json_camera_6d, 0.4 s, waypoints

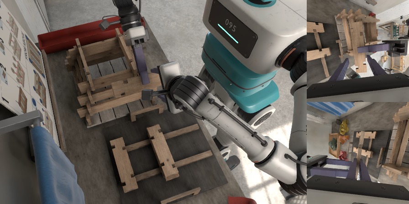R -28 -72 809, 22 94 25, -24 -20 95, 11. L 16 -61 785, -26 -16 95, -25 -94 -23, 72. Base. Camera 1709, 1 -54 -84
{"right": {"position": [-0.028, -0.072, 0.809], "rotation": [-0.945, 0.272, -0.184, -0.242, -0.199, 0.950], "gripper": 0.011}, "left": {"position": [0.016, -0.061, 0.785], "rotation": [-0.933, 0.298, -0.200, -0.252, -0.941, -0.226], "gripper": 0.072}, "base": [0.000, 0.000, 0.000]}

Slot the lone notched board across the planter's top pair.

{"right": {"position": [-0.074, -0.123, 0.835], "rotation": [-0.940, 0.281, -0.194, -0.301, -0.417, 0.857], "gripper": 0.000}, "left": {"position": [0.018, 0.001, 0.798], "rotation": [-0.701, 0.600, -0.387, -0.603, -0.787, -0.128], "gripper": 0.062}, "base": [0.000, 0.000, 0.000]}
